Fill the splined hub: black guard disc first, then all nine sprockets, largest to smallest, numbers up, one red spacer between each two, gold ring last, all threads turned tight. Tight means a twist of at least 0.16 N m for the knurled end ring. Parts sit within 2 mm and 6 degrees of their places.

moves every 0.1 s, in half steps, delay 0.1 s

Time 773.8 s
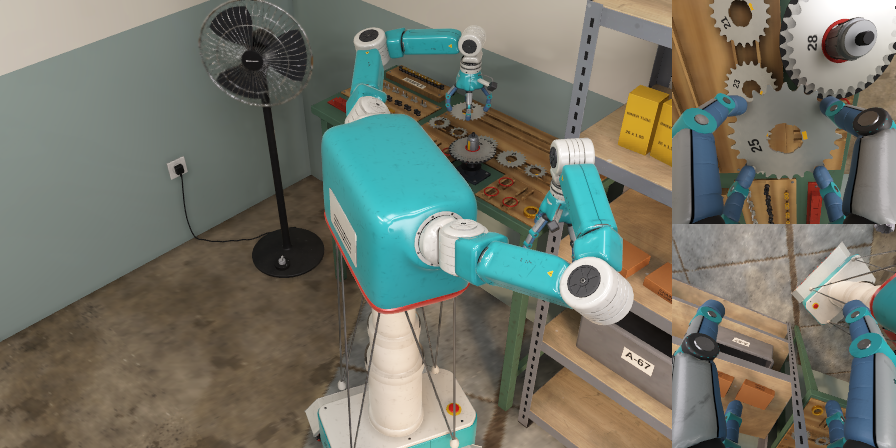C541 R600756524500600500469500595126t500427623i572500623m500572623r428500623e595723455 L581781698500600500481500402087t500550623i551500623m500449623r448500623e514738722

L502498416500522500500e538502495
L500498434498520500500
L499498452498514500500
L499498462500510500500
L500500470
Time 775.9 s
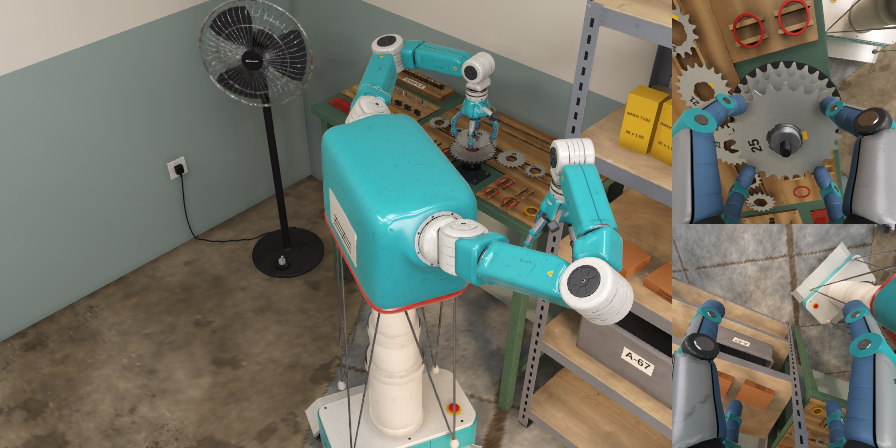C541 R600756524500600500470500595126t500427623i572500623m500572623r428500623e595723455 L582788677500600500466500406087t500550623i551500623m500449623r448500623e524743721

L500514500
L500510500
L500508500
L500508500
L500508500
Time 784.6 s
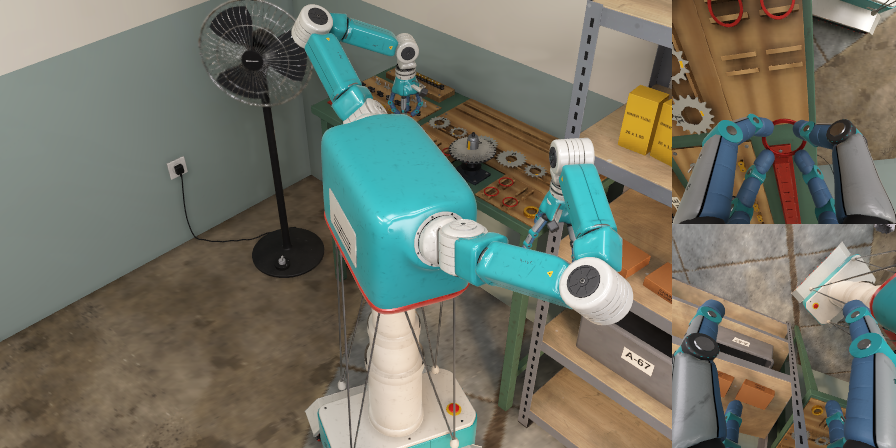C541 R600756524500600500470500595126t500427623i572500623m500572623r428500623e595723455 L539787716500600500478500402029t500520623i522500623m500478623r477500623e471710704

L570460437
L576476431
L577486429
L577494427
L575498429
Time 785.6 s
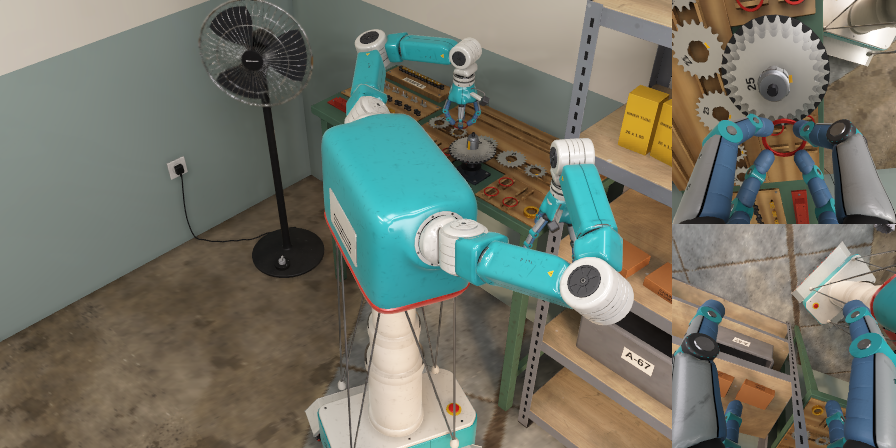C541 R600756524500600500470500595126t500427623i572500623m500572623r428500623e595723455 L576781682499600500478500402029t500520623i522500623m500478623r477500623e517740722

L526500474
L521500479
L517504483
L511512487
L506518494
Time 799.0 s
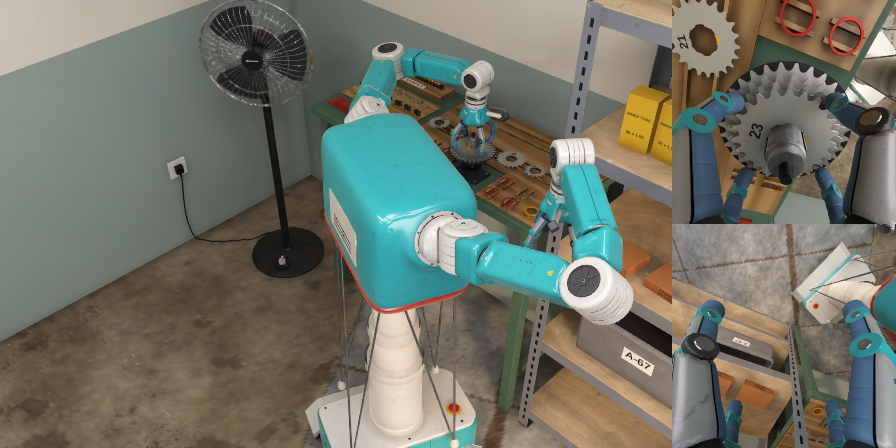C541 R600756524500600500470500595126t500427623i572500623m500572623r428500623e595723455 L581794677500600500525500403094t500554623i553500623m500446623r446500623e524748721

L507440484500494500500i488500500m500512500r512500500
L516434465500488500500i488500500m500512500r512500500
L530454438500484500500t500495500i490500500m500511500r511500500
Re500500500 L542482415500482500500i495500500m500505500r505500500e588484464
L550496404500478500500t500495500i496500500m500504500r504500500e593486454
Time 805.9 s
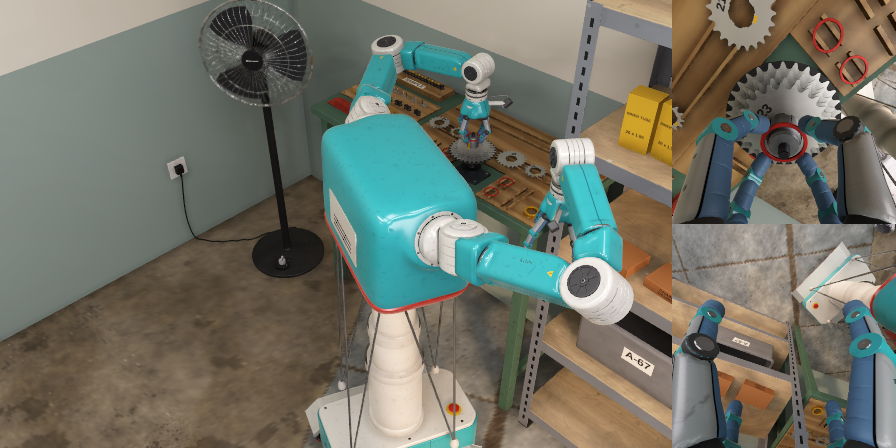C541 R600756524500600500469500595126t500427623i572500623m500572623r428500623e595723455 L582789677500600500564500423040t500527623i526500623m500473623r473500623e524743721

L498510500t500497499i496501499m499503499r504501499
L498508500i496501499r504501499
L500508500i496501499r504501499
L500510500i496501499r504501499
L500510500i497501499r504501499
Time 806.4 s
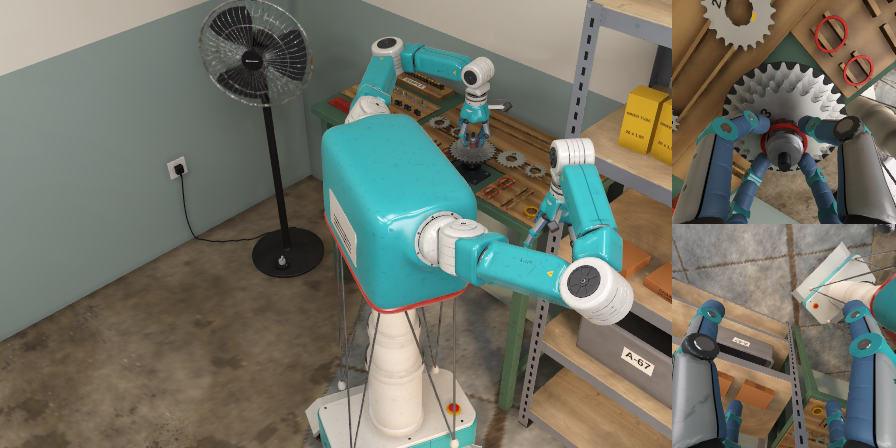C541 R600756524500600500470500595126t500427623i572500623m500572623r428500623e595723455 L582792677500600500564500423040t500526623i526500623m500473623r473500623e524745721

L498510500
L498506500
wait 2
Lt500498499i497501499r503501499
Lt500499500i499500500m500501500r501500500
Lt500501500i501500500m500499500r499500500
Lt500502500i502500500m500498500r498500500
Lt500503500i503500500m500497500r497500500
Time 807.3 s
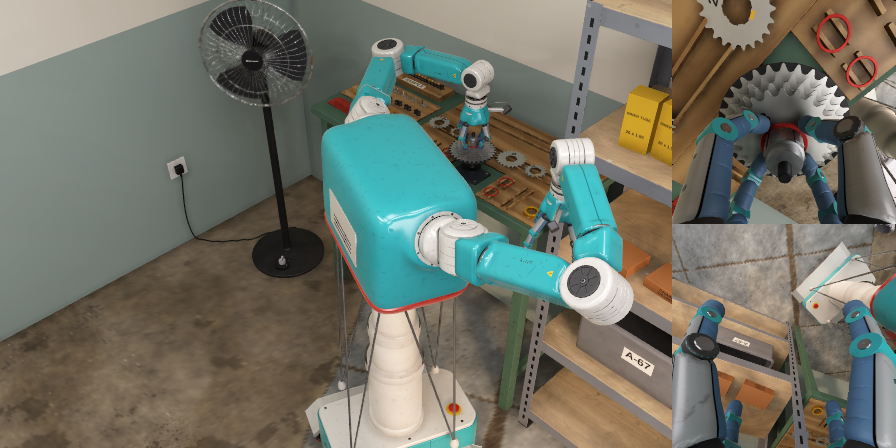C541 R600756524500600500470500595126t500427623i572500623m500572623r428500623e595723455 L582794677500600500564500423041t500527623i527500623m500472623r472500623e524746721

hold
hold
Li502500500m500498500
L498496498t500504500i505500500m500496500r496500500
L498478498t500512500i513500500m500487500r487500500
L502456500t500516500i516500500m500485500r485500500
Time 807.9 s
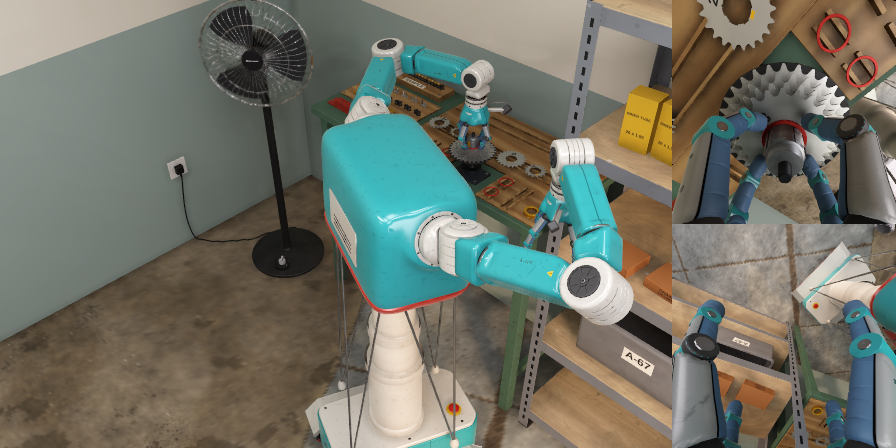C541 R600756524500600500470500595126t500427623i572500623m500572623r428500623e595723455 L581794677500600500564500423050t500531623i531500623m500468623r468500623e524745721

L522440507
L545436515i508500500r493500500
L574458525e553490482
L594486534m500498500r498500500
L603502537
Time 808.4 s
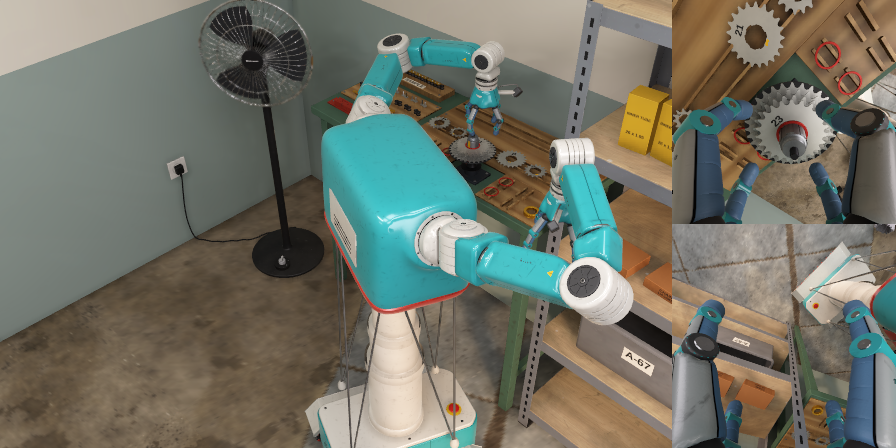C541 R600756524500600500469500595126t500427623i572500623m500572623r428500623e595723455 L594781681500600500564500423078t500546623i546500623m500455623r454500623e535742718

L597514536502500500500
L572550525
L543586515
L519604509
L506598504
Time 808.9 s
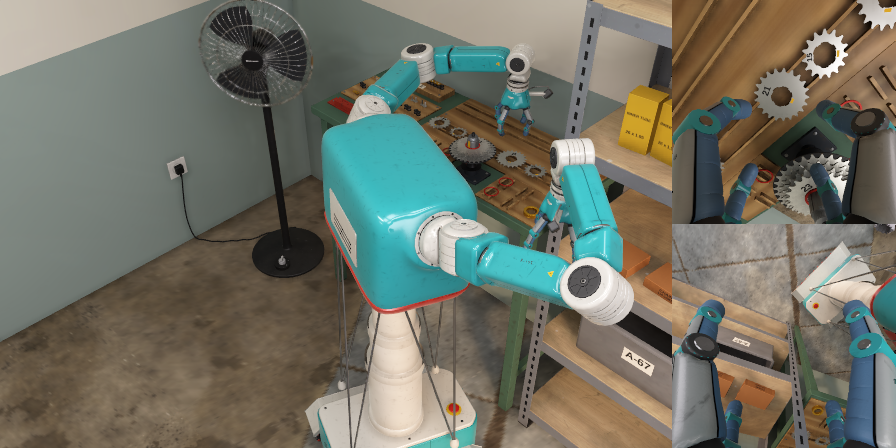C541 R600756524500600500469500595126t500427623i572500623m500572623r428500623e595723455 L613795688499600500564500423079t500546623i546500623m500454623r454500623e545751713

L500578500
L498552500
L498524500
L498506498
hold
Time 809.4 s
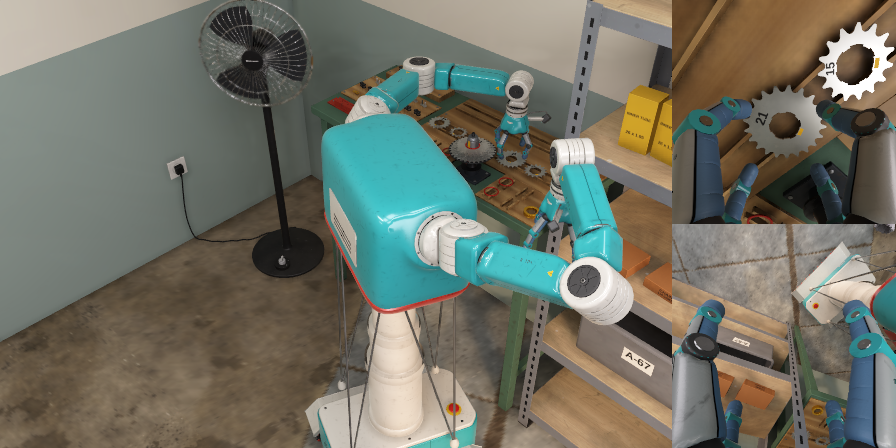C541 R600756524500600500470500595126t500427623i572500623m500572623r428500623e595723455 L613810688500600500564500423079t500546623i546500623m500454623r454500623e545757712

hold
L498510500
L498524500500502500500
L498528500
L498522500
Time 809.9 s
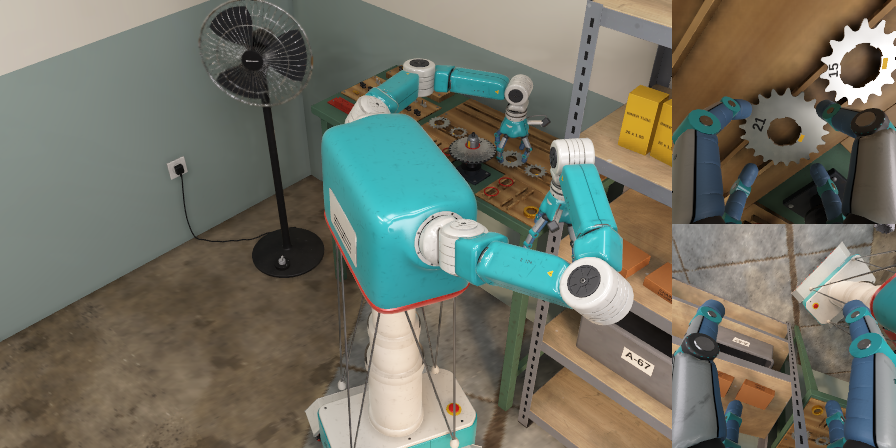C541 R600756524500600500470500595126t500427623i572500623m500572623r428500623e595723455 L613815688500600500563500422079t500546623i546500623m500454623r454500623e545759712

L498512500
hold
L498502500
Lt500496500i496500500m500504500r504500500
Lt500495500i495500500m500505500r505500500
L498502500m500501500
Lt500495500i495500500m500499500r505500500
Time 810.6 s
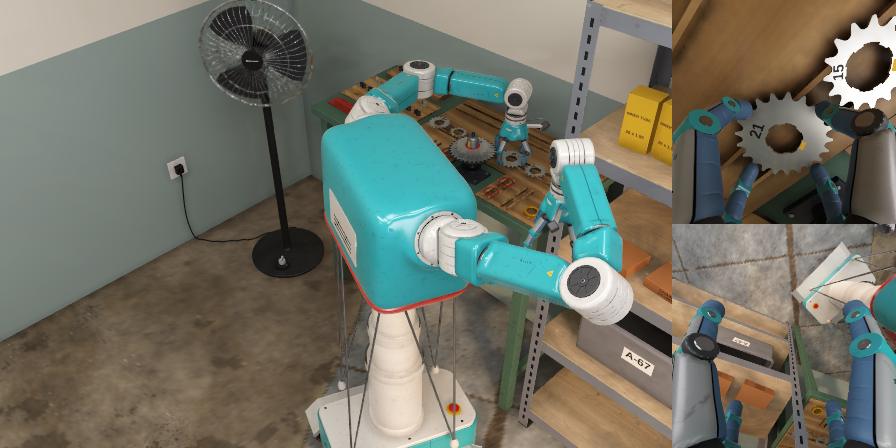C541 R600756524500600500469500595126t500427623i572500623m500572623r428500623e595723455 L613816688500600500563500422075t500544623i545500623m500455623r455500623e545759712

Lt500495500i495500500r505500500
Lt500499500i499500500r505500500
Lt500501500r505500500
Lt500495500i492500500m500508500r508500500
Lt500489498i484500498m500517498r516500498
Lt500484497i477500496m500523496r523500496
Li477500495r523500495
L498506502
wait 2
L498508502
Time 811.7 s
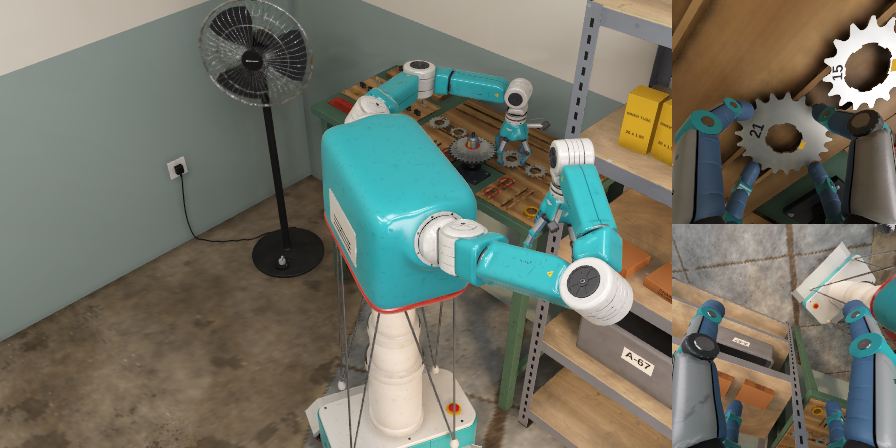C541 R600756524500600500470500595126t500427623i572500623m500572623r428500623e595723455 L614816688500600500563500423072t500542623i544500623m500456623r457500623e545759712

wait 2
L498488500
L498466500
L500430500
L498404500
L496390498500502500500
L492390497500506500500
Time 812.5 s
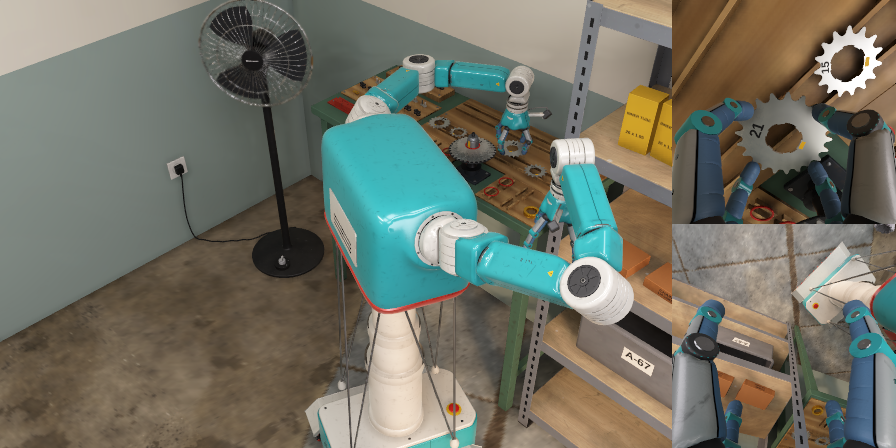C541 R600756524500600500470500595126t500427623i572500623m500572623r428500623e595723455 L613804688500600500563500423072t500542623i544500623m500456623r457500623e545754713

L471398488500512500500
L445416480500518500500
L420450473500524500500
L408480468500528500500
L414498470500528502500
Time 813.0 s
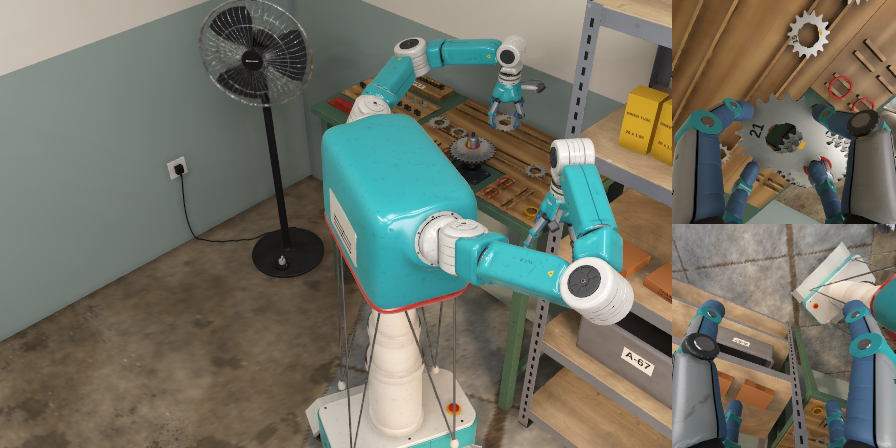C541 R600756524500600500469500595126t500427623i572500623m500572623r428500623e595723455 L600781683500600501550500413072t500542623i544500623m500456623r457500623e536742717

L428500475498528502500
L447498480498526500500
L459498485500522500500
L469500490500514500500
L475504492
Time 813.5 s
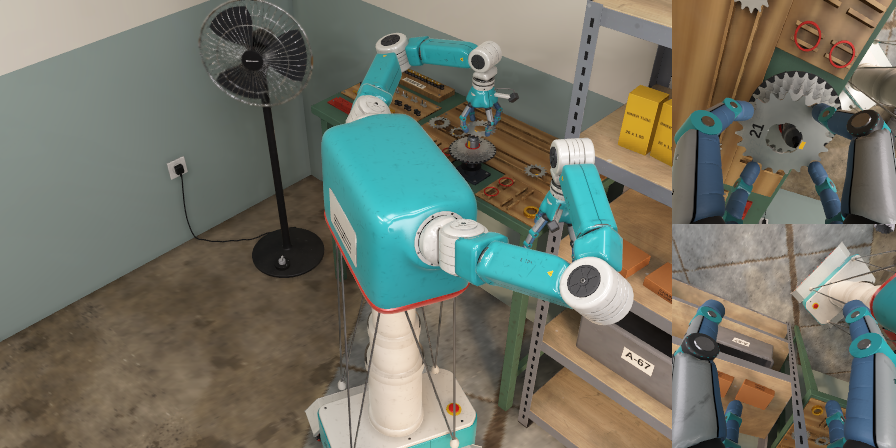C541 R600756524500600500469500595126t500427623i572500623m500572623r428500623e595723455 L585781678500600500530500405072t500542623i544500623m500456623r457500623e528741720

L482512493
L490518495
L496512498
L498502500
hold
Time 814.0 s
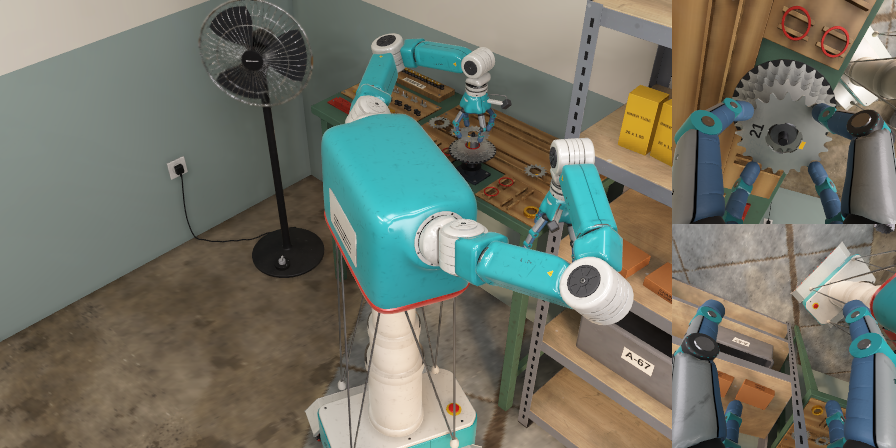C541 R600756524500600500469500595126t500427623i572500623m500572623r428500623e595723455 L581785677500600500528500404072t500542623i544500623m500456623r457500623e525742721

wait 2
L500502500
L498508500
L498510500
L498508500
L498508500
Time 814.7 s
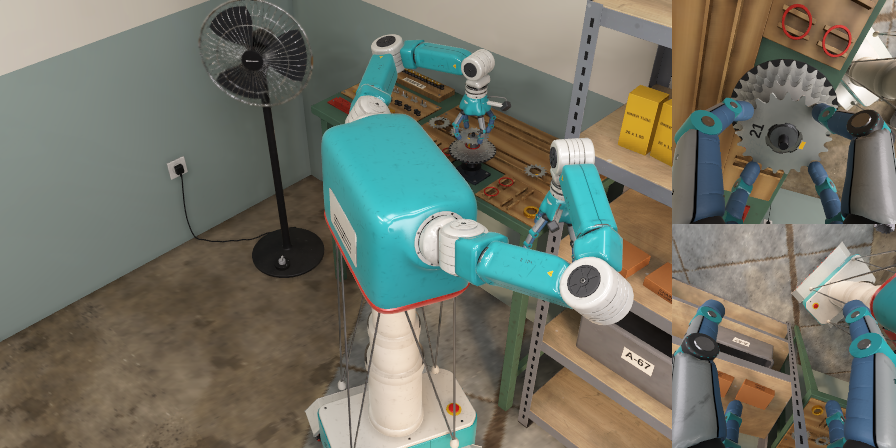C541 R600756524500600500470500595126t500427623i572500623m500572623r428500623e595723455 L581787677500600500528500404072t500542623i544500623m500456623r457500623e524743721

L498510500
L500510500
L500508498
L500508498
L498508500
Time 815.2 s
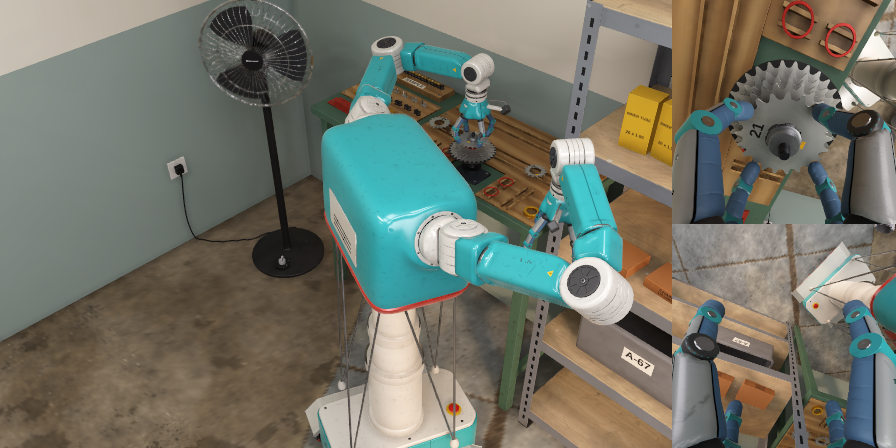C541 R600756524500600500470500595126t500427623i572500623m500572623r428500623e595723455 L581789677500600500528500404072t500542623i544500623m500456623r457500623e524744721

L498508500
L498510500
L498510500
L498508500
L500506500
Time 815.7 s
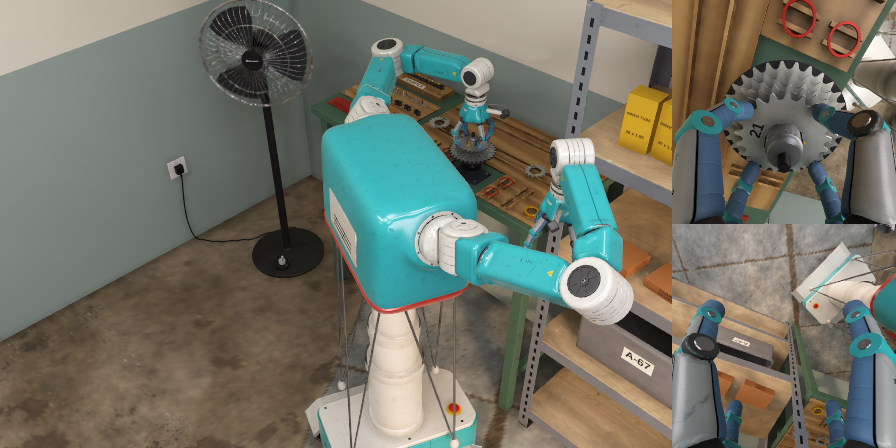C541 R600756524500600500470500595126t500427623i572500623m500572623r428500623e595723455 L581793677500600500528500404072t500542623i544500623m500456623r457500623e524746721

hold
hold
hold
L498500500
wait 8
Lt500486497i479500496m500519496r520500496
Lt500495499i490500499m500509499r510500499
Lt500505500i501500500m500498500r498500500
Lt500508500i506500500m500494500r494500500
Lt500509500i507500500m500493500r492500500
Lt500508500i507500500m500492500r492500500
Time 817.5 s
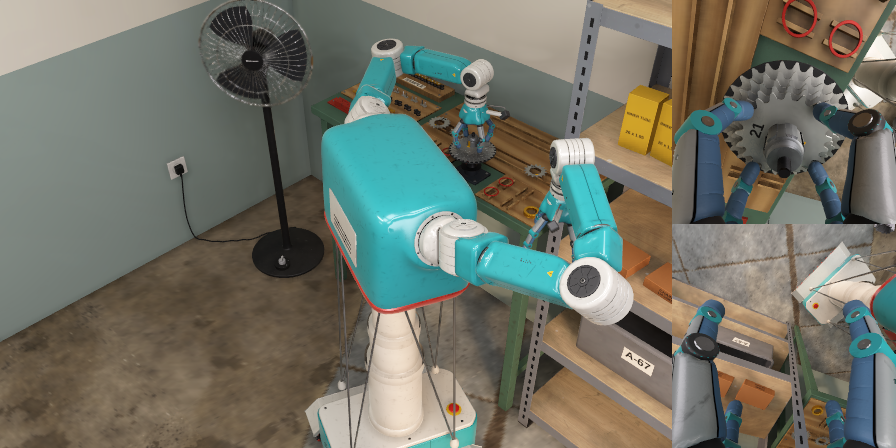C541 R600756524500600500470500595126t500427623i572500623m500572623r428500623e595723455 L581793677500600500528500404079t500546623i546500623m500454623r454500623e524746721

Lt500503500m500496500
Lt500501500i501500500m500499500r499500500
L500486498t500490500i491500500m500509500r509500500
L500466498t500487500i488500500m500512500r512500500e502480498
L503448486500496500500i488500500m500512500r512500500
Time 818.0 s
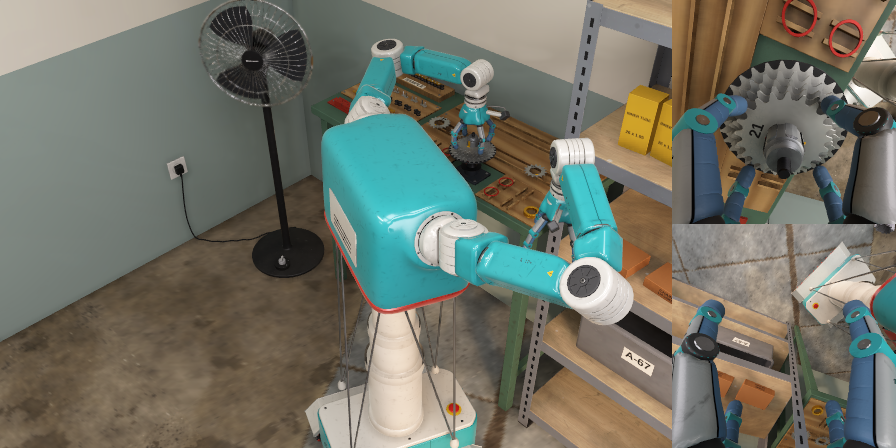C541 R600756524500600500470500595126t500427623i572500623m500572623r428500623e595723455 L581793677500600500528500404086t500550623i550500623m500450623r450500623e524746721

L512438465500488500500t500489500i488500500m500512500r512500500
L522450438500482500500t500498500i496500500m500504500r504500500
L532474414500480500500t500493499i489500498m500510498r511500498
L537496399500478502500t500496500i496500500m500504500r505500500
L537504395500476500500t500494499i492500499m500508499r507500499
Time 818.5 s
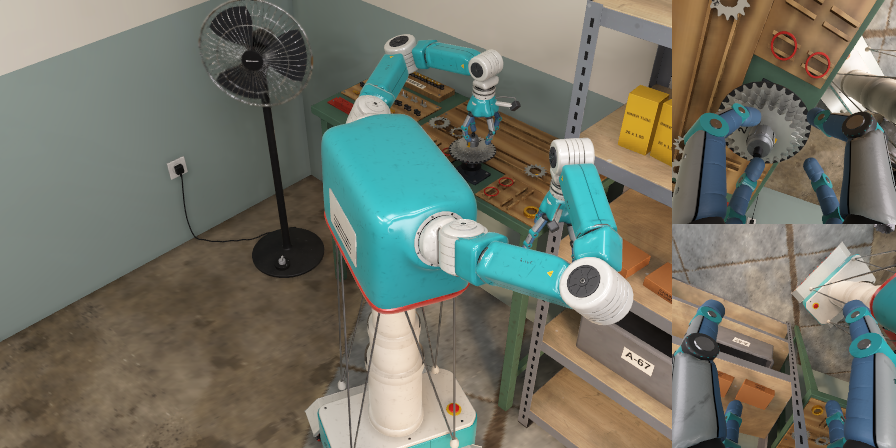C541 R600756524500600500470500595126t500427623i572500623m500572623r428500623e595723455 L586782665500600500539500408058t500536623i535500623m500465623r464500623e537742717

L530530414500476500500t500499501i500500501m500500501r500500501
L518568447500476500500
L508596475500476500500
L501604490500480498500
L500588496500486498500
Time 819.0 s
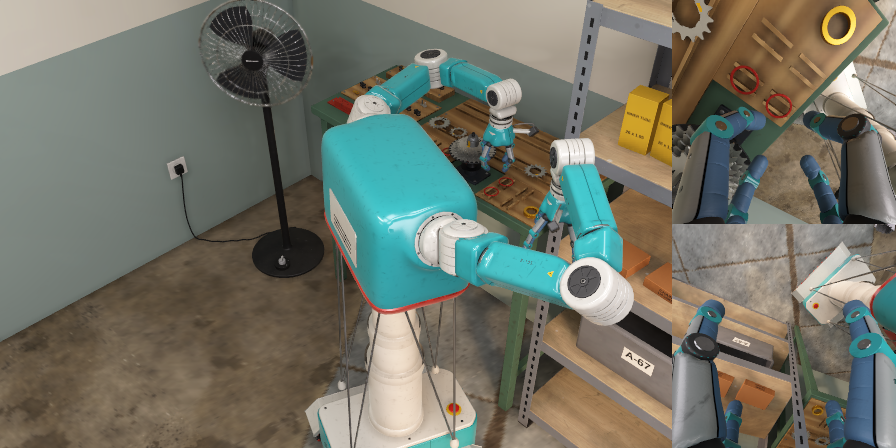C541 R600756524500600500469500595126t500427623i572500623m500572623r428500623e595723455 L593795646499600500558501418051t500532624i531500623m500468623r468500623e554750707

L498564498500492498500
L498536500
L498514500
hold
hold
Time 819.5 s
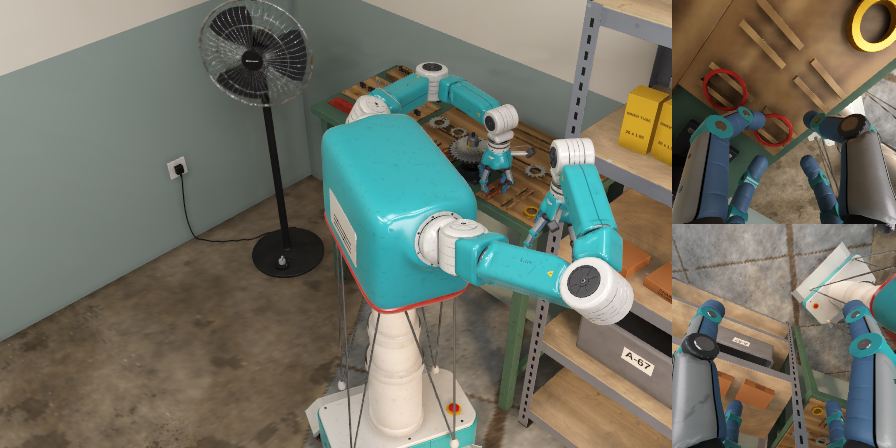C541 R600756524500600500470500595126t500427623i572500623m500572623r428500623e595723455 L593810646500600500563500423051t500532624i532500623m500468623r468500623e553759707

L496506504
L495516508500498500500
L495522510
L495522510
L495520510
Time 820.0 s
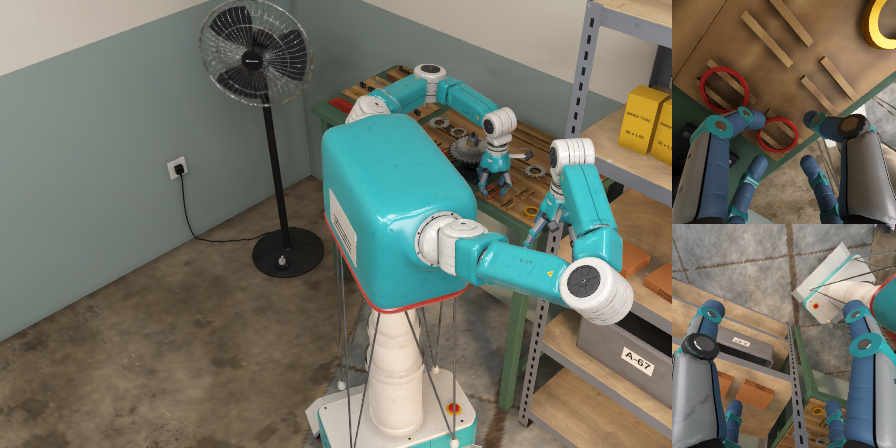C541 R600756524500600500470500595126t500427623i572500623m500572623r428500623e595723455 L592814647500600500564500423051t500532624i532500623m500468623r468500623e552760707

L495516508
hold
L498500502
hold
Lt500490500i491500500m500509500r509500500
Lt500495499i497500499m500504499r504500499
